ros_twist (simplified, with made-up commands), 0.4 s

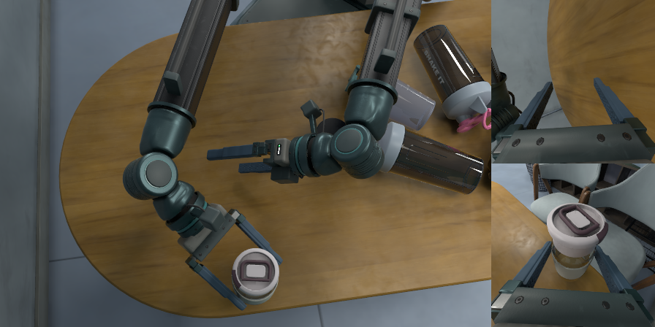R 853 356 87, 4 85 -52, 100 -5 0, 80. L 716 196 74, 36 -73 -57, -38 44 -81, 80. Camera 943 400 868, -28 -21 -93, -60 80 0

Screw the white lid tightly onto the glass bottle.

right_twist: {linear: {x: -0.001, y: -0.052, z: 0.026}, angular: {x: 0.13, y: -0.01, z: 0.00}}
right_gripper: {position: 0.080}
left_twist: {linear: {x: 0.000, y: 0.000, z: 0.000}, angular: {x: 0.00, y: 0.00, z: 0.00}}
left_gripper: {position: 0.080}
